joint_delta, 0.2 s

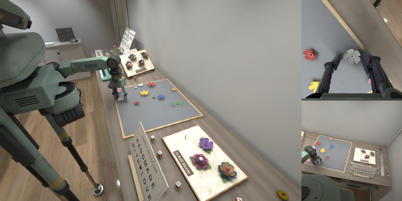R joints -108 97 75 132 75 96 108, 485 221 890, 0 0 -100, -72 70 0, 59. Torso joints 618. Base. Camera 397 -567 1406, 29 76 -58, 92 -38 -4

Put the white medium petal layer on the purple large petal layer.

R500500500500500500500486 B500500500
